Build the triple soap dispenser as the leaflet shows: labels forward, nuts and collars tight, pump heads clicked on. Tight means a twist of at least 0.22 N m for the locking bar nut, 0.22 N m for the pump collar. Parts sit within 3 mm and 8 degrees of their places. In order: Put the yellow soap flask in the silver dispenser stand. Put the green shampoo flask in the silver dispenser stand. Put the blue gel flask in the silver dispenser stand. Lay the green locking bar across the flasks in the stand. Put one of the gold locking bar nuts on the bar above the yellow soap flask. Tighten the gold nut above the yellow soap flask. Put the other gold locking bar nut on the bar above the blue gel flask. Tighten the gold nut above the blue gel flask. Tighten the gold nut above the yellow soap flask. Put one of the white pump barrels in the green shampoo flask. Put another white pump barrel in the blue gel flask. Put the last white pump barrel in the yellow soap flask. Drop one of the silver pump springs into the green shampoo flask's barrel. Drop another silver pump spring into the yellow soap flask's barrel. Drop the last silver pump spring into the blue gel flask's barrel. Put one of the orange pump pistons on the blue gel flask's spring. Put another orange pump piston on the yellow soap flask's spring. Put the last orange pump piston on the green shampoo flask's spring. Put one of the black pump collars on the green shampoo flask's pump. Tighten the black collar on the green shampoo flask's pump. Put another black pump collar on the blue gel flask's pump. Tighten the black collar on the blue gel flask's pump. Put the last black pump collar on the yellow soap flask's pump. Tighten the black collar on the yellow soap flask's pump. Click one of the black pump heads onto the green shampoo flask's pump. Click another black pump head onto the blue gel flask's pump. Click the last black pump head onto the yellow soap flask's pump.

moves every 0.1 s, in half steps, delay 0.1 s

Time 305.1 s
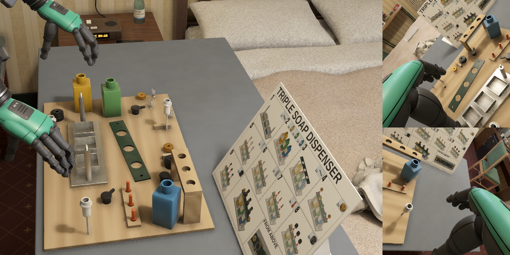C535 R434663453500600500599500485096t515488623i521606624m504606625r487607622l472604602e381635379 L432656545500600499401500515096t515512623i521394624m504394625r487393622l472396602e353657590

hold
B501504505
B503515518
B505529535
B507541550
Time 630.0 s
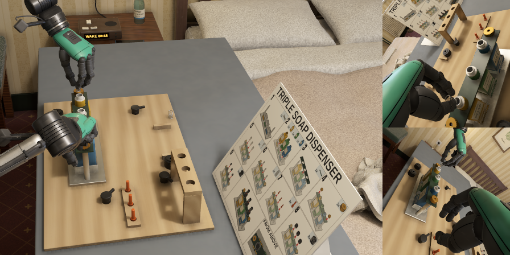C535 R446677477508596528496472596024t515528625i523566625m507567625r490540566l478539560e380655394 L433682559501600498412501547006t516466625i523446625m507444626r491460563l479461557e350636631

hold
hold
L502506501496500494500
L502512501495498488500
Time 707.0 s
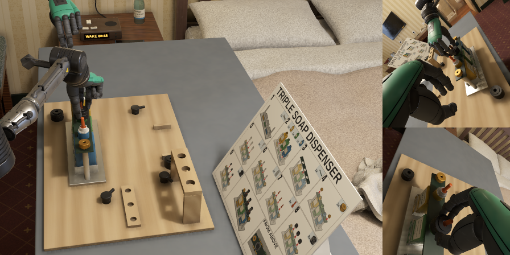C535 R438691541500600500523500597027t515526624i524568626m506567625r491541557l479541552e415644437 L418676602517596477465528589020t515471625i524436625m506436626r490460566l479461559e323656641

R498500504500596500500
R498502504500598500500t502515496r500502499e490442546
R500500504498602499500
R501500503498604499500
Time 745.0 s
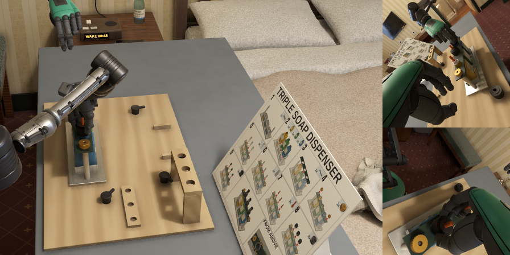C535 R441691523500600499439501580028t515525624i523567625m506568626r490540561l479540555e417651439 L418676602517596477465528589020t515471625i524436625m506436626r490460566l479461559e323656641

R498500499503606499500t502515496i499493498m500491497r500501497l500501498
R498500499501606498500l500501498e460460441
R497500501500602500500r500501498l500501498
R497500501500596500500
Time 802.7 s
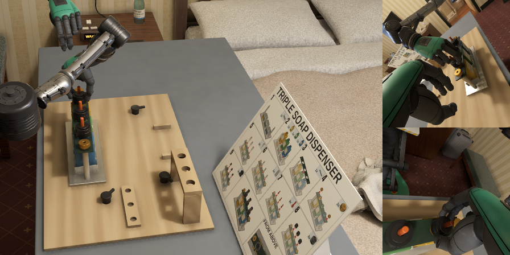C535 R434691560499600500408500539030t515522624i524566626m506569625r490540566l479539559e416656485 L418676602518596477465528589020t515471625i524436625m506436626r490460566l479461559e323656641

R501500498500508500500t501509498i499498499m500496499l501500497
R501500498500530500500t501509498i500497499m500496498r500500497e514498460
R500500500500554500500t501510498i499495499m500494498r500500497l501501497
R500500500501578498500t501511498m500493498r500500497
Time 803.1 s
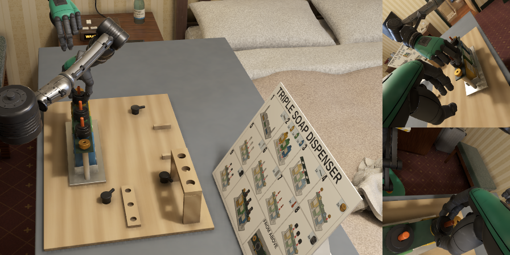C535 R434691560500600499414500552028t515524624i524566625m506568625r490540563l479539557e417656481 L418676602517596477465528589020t515471625i524436625m506436626r490460566l479461559e323656641

R498500499501596498500t501513497i499494498r500500497l500500498e516494394
R498500499500602500500t501515497i499493498m500492498r500500497l500500498
R498500499502602501500t502515496l500500498
R498500499502600501500m500491497r500501498l500501498e493452436
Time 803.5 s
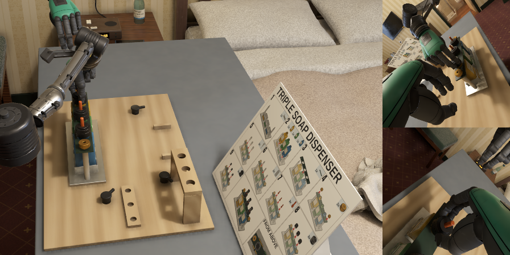C535 R434691560500600499466501594027t514525624i524566625m506567625r491540559l479540554e420654462 L418676602518596477465528589020t515471625i524436625m506436626r490460566l479461559e323656641

R498500499503598499500
R497500501501598498500
R497500501500598500500r499501499l500501499
R497500501500598500500e481434528
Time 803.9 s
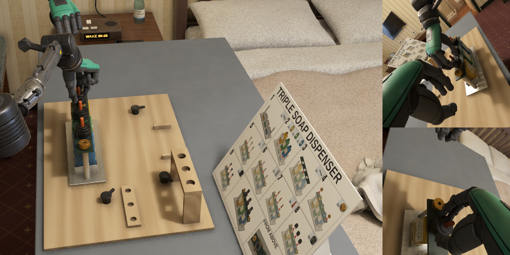C535 R433691560500600500536500593027t515525624i524566625m506567625r491541558l479541552e418643453 L418676602517596477465528589020t515471625i524436625m506436626r490460566l479461559e323656641

R499500502500602500500
R499500502498602499500r500501499e479448572
R499500502498602499500
R499500502498602499500
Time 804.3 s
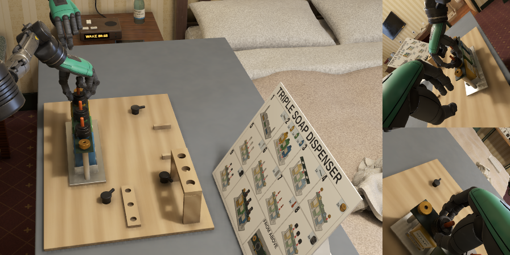C535 R434691560499600500589500546027t515525624i524566625m506567625r490542557l478542551e414631462 L418676602517596477465528589020t515471625i524436625m506436626r490460566l479461559e323656641

R499500502498604499500e472482598
R499500502498604499500e477506596
R499498502498602499500e495554592
R499498502498602499500e499578585 Le500500500
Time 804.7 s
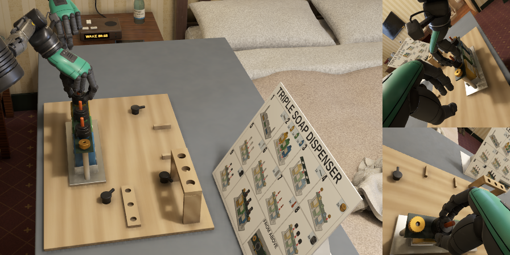C535 R434691560500600501596500473027t515525624i524566625m506567625r490542556l478541551e409628480 L418676602517596477465528589020t515471625i524436625m506436626r490460566l479461559e323656641

R500500500498598499500
R498500499498582499500e473526569
R497498501500560500500e471500548
R499498502500534500500
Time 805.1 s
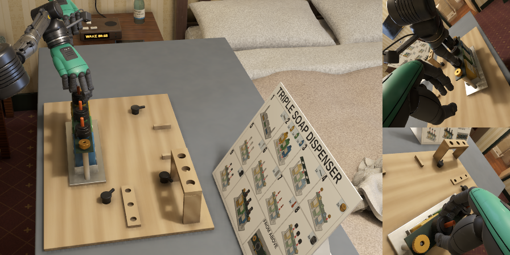C535 R434691560501600500561499421027t515525624i524566625m506567625r490542556l478541551e407640496 L418676602517596477465528589020t515471625i524436625m506436626r490460566l479461559e323656641

Rt502513497i499494498r500501499
Rt503514497
Rt503512498i499495499m499492497
Rt502509498i500496499m500494498
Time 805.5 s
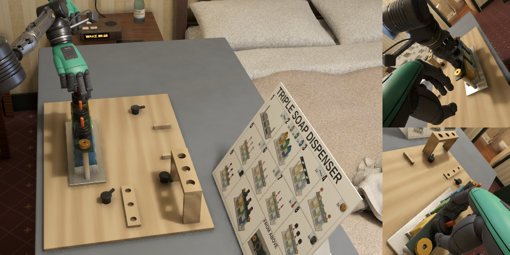C535 R434691560500600499553499415027t515525624i524566625m506568625r490543556l478541551e404639500 L418676602517596477465528589020t515471625i524436625m506436626r490460566l479461559e323656641

Rt500503500i500499500m500498500
Rt499499500i500500499m501500500
Rt499498500i500501500m500501500
Rt500498500i500502500m500502500
Rt500498499i500502500m500502499
R498500499t500497500i499503500m500504500
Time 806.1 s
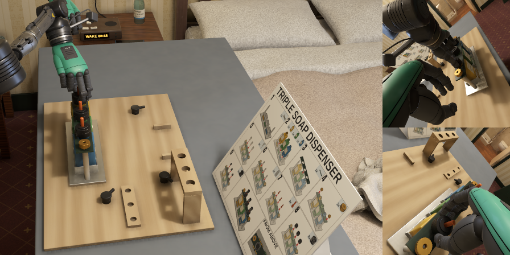C535 R434691561500600500553499415031t515523624i524568625m506570626r490543556l478541551e404639500 L418676602518596477465528589020t515471625i524436625m506436626r490460566l479461559e323656641

Rt500498500m500503500
hold
hold
R500498500500494500500
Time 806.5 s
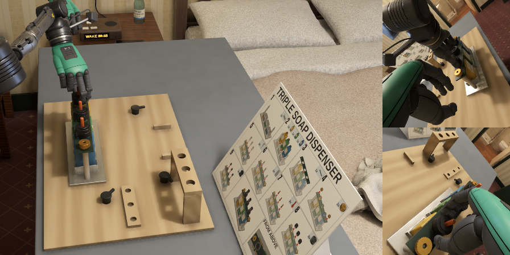C535 R434691560500600500553499415037t515520624i523571625m506573625r490543556l478541551e404639500 L418676602517596477465528589020t515471625i524436625m506436626r490460566l479461559e323656641

R500496500500474500500i500502500r500499502l500498502
R500494500500450500500r500498506l500498506
R498494499500426500500r500499505e531488440
R498496499500406500500r500499503l500500503
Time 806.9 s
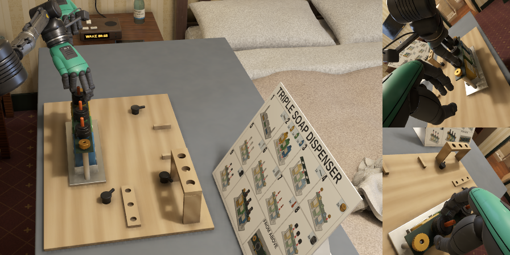C535 R434690561500600500573499432038t515520624i523573625m506574625r490541560l478539555e406637496 L418676602518596477465528589020t515471625i524436625m506436626r490460566l479461559e323656641

R498498499502398501500r500500502l501500502
R496498498502398501500r500500502e527488408
R496498498500398500500r500500502l500500502
R498500499500398500500r500500502l500500502
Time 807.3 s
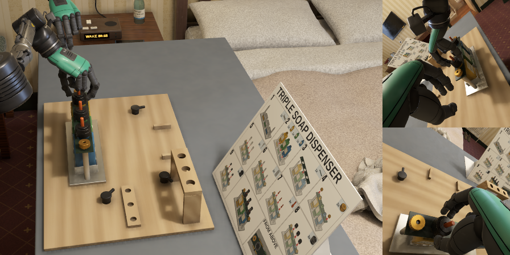C535 R433690561500600500600500499038t515520624i523573625m506574625r490541563l479539558e413635478 L418676602517596477465528589020t515471625i524436625m506436626r490460566l479461559e323656641

R499500497502398501500r500500502e519524411
R500500496501398503500r500500502
R499500497501398503500
R501504498502402501500r500499501e510546446
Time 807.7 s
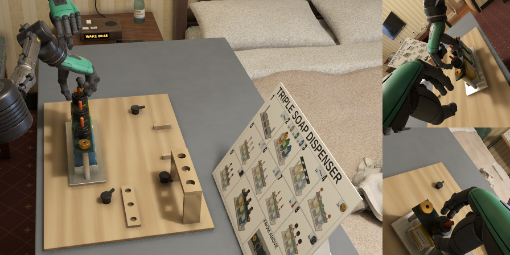C535 R433690560500600499574501568038t515520624i523573625m506574625r490541565l478539560e417640460 L418676602518596477465528589020t515471625i524436625m506436626r490460566l479461559e323656641

R503504499502418501500
R503504499504440502500
R500504500502468501500
hold
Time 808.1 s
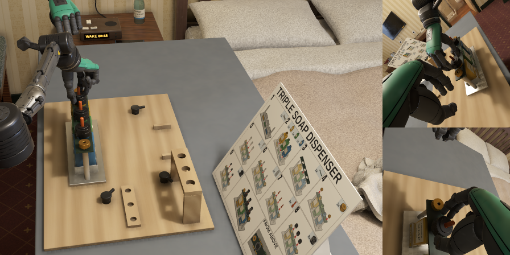C535 R433691560500600500529500596038t515520624i523573625m506574625r490540566l479539560e419648453 L418676602518596477465528589020t515471625i524436625m506436626r490460566l479461559e323656641

R500500500
R500500500501500503500
hold
hold
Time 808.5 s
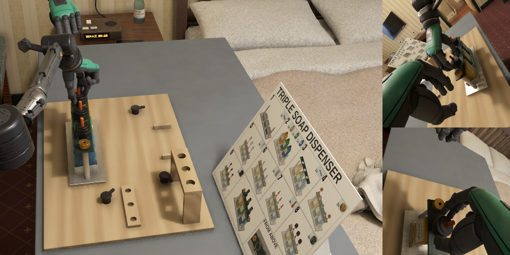C535 R433691560500600500527500596038t515520624i523573625m506574625r490540566l479539560e419649453 L418676602518596477465528589020t515471625i524436625m506436626r490460566l479461559e323656641

R499500497
R499500497498500499500t500502500i500498500m500497500
Rt500505500i500496500m500495500
Ri500496500m500495500
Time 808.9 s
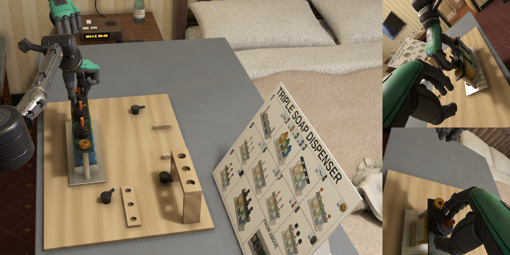C535 R433691560500600500527500596036t515521624i523572625m506572625r490540566l479539560e419650452 L418676602517596477465528589020t515471625i524436625m506436626r490460566l479461559e323656641

Rt500504500i500496500m500495500
Rt500499500i500496500m500499500
Ri500495500
Rt500504500i500499500m500497499
Rt501514497i500495498m500492497r500501498l500500498
Rt502518496i499493498m500490497r500500497l501500497
Ri499492498r500500497
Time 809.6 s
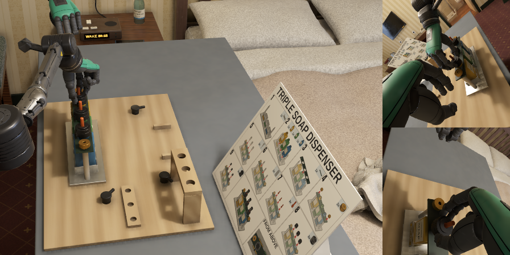C535 R433691560500600500527500596028t515524624i524567625m506568625r490540566l478539559e419649453 L418676602517596477465528589020t515471625i524436625m506436626r490460566l479461559e323656641

Rt501517496i499492498m499490497r500500497l501501497
Rr500500497
Rt501518495i499492498m500490496r500500497l500500498
Rt502519495m500489496r500500497l500500498
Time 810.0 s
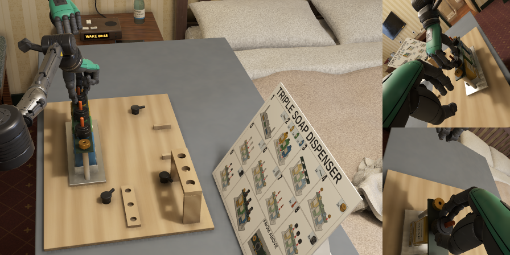C535 R433691560500600500527500596027t515525624i524566625m506568625r490540562l479540555e419649453 L418676602517596477465528589020t515471625i524436625m506436626r490460566l479461559e323656641

R500500500500504500500l500500498
R500500500500520500500r500501497l500501498
R500500500500536500500t502520494i499491497l500501498e496476500
R498500499500546500500m499488496
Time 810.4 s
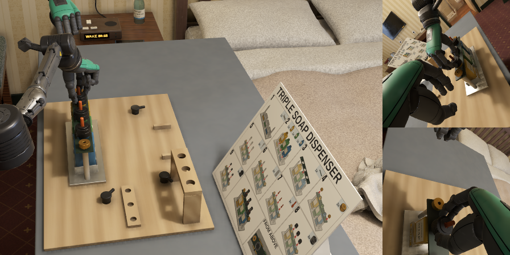C535 R433691560500600500532500595027t515525624i524566625m506568625r491540558l479540553e419649453 L418676602517596477465528589020t515471625i524436625m506436626r490460566l479461559e323656641

R498500499500546500500t502521494r499501499l500501499
R500500500500538500500t502522493i498491497m500487495
R500500500498530499500t503523493i498490498m500486495r499501499
R500500500498524499500r500502499
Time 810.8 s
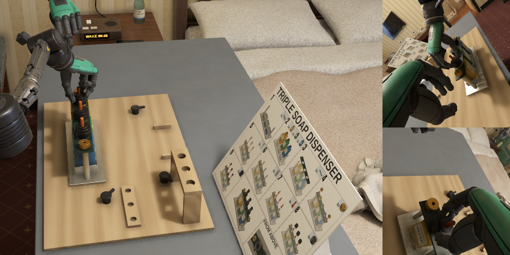C535 R433691560500600501560500580026t515526624i524565625m506568625r490542557l478542551e418644454 L418676602517596477465528589020t515471625i524436625m506436626r490460566l479461559e323656641

R500500500500524500500i498490497e496484512
R498500499500524500500
R498500499500524500500
R500500500500524500500
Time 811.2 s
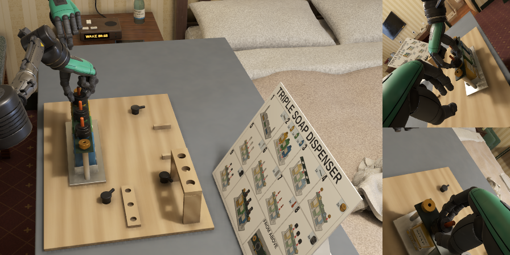C535 R433691560500600500573500568026t515526624i524565625m506568626r490543556l478542551e417641457 L418676602518596477465528589020t515471625i524436625m506436626r490460566l479461559e323656641

R500500500498524499500
R498500499498522499500
R498500499500522500500
R500500500500524500500
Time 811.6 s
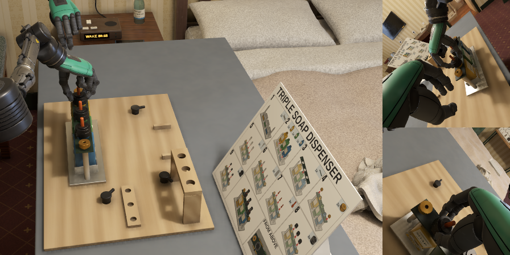C535 R433691560500600500584500555026t515526624i524565625m506568626r490543556l478542551e417639461 L418676602517596477465528589020t515471625i524436625m506436626r490460566l479461559e323656641

R500500500499524502500
R498500499499524502500e495488522
R498500499500524500500
R499500497498524499500
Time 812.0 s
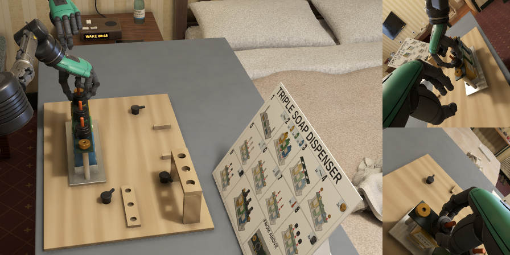C535 R433691560500600500592500539026t513526624i524565625m506568626r490543556l478542551e416638465 L418676602518596477465528589020t515471625i524436625m506436626r490460566l479461559e323656641

R499500497498522499500
R499500497500516500500
hold
Rt507523493i498491498m499485494
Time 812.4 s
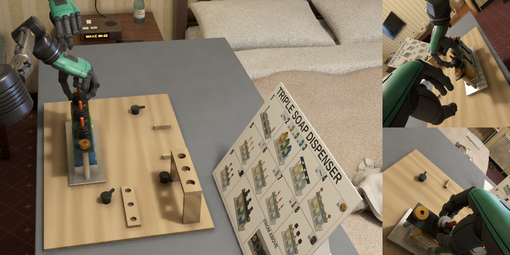C535 R433691560500600500597500526026t512526624i524565625m507569626r490543556l478542551e416637468 L418676603518596477465528589020t515471625i524436625m506436626r490460566l479461559e323656641

hold
R498498499500500500500
Rt508523493
hold
R499500497
R498498499500500500500t509523493m499484494
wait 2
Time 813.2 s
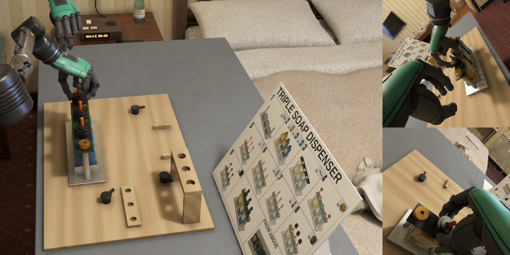C535 R433691561501600500597499526026t512526624i524565625m506569626r490543556l478542551e416637468 L418676602517596477465528589020t515471625i524436625m506436626r490460566l479461559e323656641

hold
Rm499485494
Rt504511498i499496499m500493498
Rt500499500i500501500m501500500
Rm500501500
Rt500499500i500502500m500501500
Rt500498500i500502500m499501500
Rt500497500i500503500m500503500
Rt501495500i500506500m500504499r500499502l500500502
R500500500t502497500m500503499r500498506l501498505
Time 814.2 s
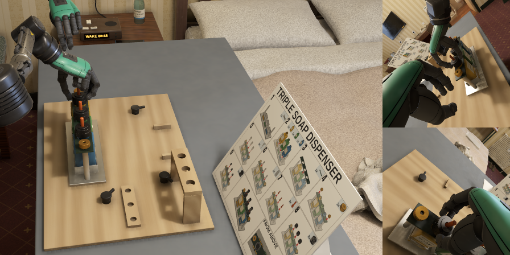C535 R433691560501600500597499526033t512523624i524569625m506572626r490543556l478542551e416637468 L418676602517596477465528589020t515471625i524436625m506436626r490460566l479461559e323656641

Rt502498500m500500499r500499504l500499503
Rr500497504l500498505
Rt501500500r500498504l500499504
Rl501499503
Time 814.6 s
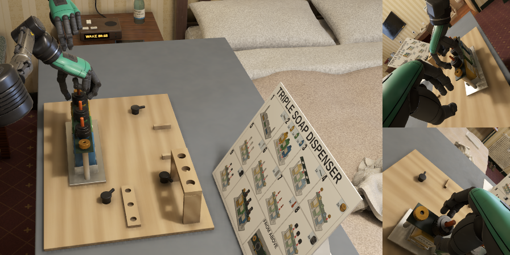C535 R433691561501600500597499526039t514520624i524574625m507574625r490541561l478540556e416637468 L418676602517596477465528589020t515471625i524436625m506436626r490460566l479461559e323656641

Rl501500502
Rr500500502
hold
R501494498r500501501
R501484498
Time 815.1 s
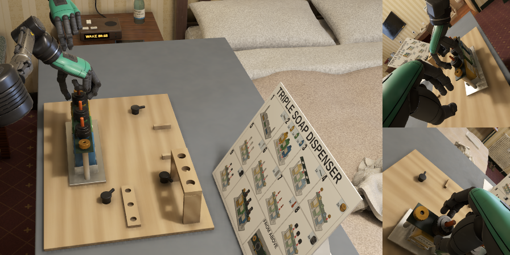C535 R433691561501600500597499526039t515520624i524574625m507574625r490539566l479539560e416637469 L418676602517596477465528589020t515471625i524436625m506436626r490460566l479461559e323656641

R501468494499502502500
R503456490499504502500
R509450478500508500500
R515454458500514500500
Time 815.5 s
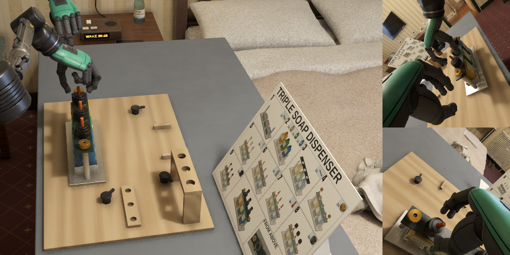C535 R434684559500600500597500524039t515520624i524574625m507574625r490540566l479539560e415635468 L418676602517596477465528589020t515471625i524436625m506436626r490460566l479461559e323656641

R524464436500520500500e494480454
R530478416498526499500e494484441
R535490406499530497500e495494435
R536496399498532499500e494500429
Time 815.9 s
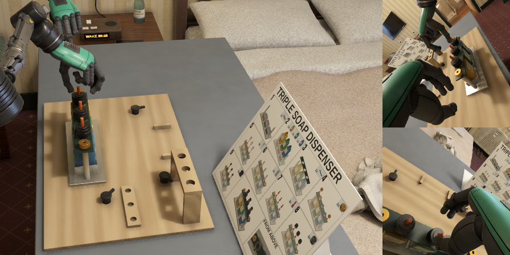C535 R439678544501600500600499508039t515520624i524574625m507574625r490540566l479539560e414631458 L418676602518596477465528589020t515471625i524436625m506436626r490460566l479461559e323656641

R538502400498532499500e493504436
R537508402498532499500e491508435
R536518404498530499500e489510438
R534532407498530499500
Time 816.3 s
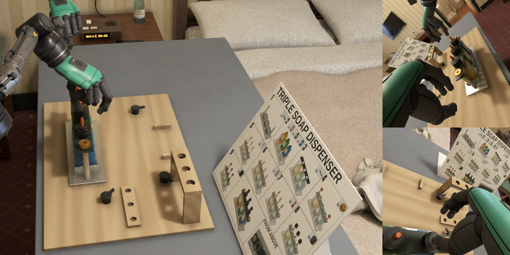C535 R447679523501600500599499484039t515520624i524574625m507574625r490540566l479539560e412632444 L418676602518596477465528589020t515471625i524436625m506436626r490460566l479461559e323656641

R531544414498528499500
R527562422498526499500
R524574431498522499500
R522582439500518500500e498534470
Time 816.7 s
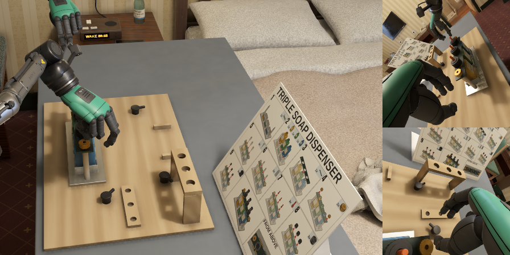C535 R454690505502600499594498465039t515520624i524574625m507574625r490540566l479539560e411637432 L418676602518596477465528589020t515471625i524436625m506436626r490460566l479461559e323657641

R518582451500516500500e498528479
R513574462498512499500
R509558473498508499500
R506540480500506500500
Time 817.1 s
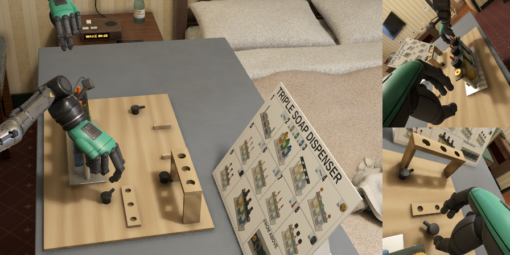C535 R457706496502600498590498456039t515520624i524574625m507574625r490540566l479539560e410644427 L418676602518596477465528589020t515471625i524436625m506436626r490460566l479461559e323656641

R503522490
hold
R500500500
hold
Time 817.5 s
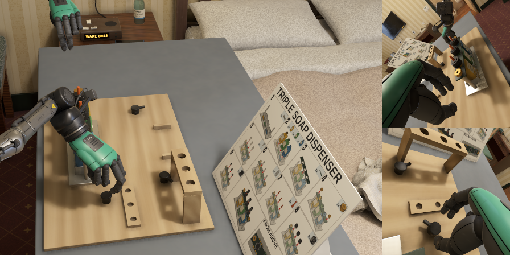C535 R458710494502600498589498454039t515520624i524574625m507574625r490540566l479539560e410647426 L418676602518596477465528589020t515471625i524436625m506436626r490460566l479461559e323656641

Ri500499500
R500504500t501502500m500499500
R500512500t501507499i499497499m500497499r500500499l500500499
R500522500t500502500i499499500m500499500r499500500l500499500
R499530502t500505500i499497500m500497500r500500499l500500499
